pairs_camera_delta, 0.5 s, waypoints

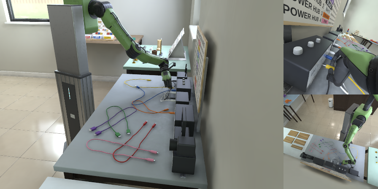R 216 -41 1638, 26 95 19, -12 23 -97, 0, tips 17 35 106, 20 56 108, 7 45 63, -10 44 56. Base. Camera 663, 0 -91 -41

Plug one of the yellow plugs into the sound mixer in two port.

position x=+5 y=+0 z=-2 rotation rx=+0.8 ry=+1.4 rz=-2.4 grip=-1 thumb thumb_x=+1 thumb_y=+9 thumb_z=-5 index index_x=+1 index_y=-9 index_z=-5 middle middle_x=+0 middle_y=+0 middle_z=+0 ring ring_x=+0 ring_y=+0 ring_z=+0 | base forward=+0 left=+0 turn_left=+0.0
